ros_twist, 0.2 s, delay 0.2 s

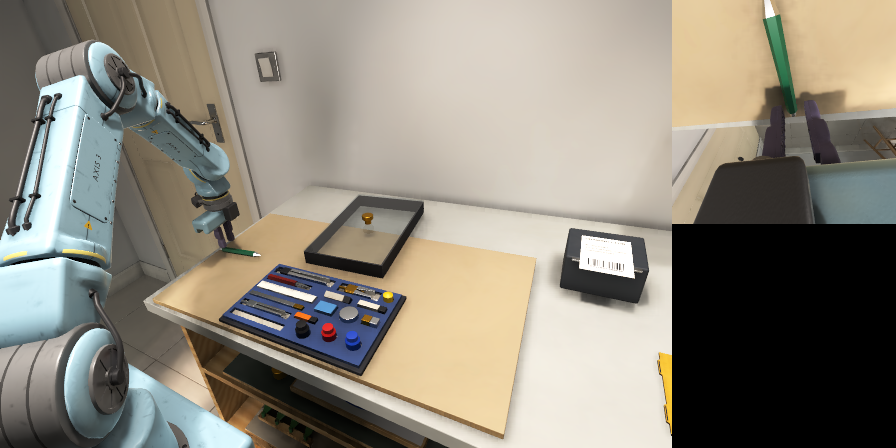R 542 297 54, 0 -1 -100, -99 -12 0, 21. Base. Camera 16 -402 499, 72 50 -48, 51 -85 -12

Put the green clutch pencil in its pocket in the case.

twist: {linear: {x: 0.000, y: 0.000, z: 0.000}, angular: {x: 0.00, y: 0.00, z: 0.00}}
gripper: {position: 0.022}
cmd_vel: {linear: {x: 0.000, y: 0.000}, angular: {z: 0.00}}
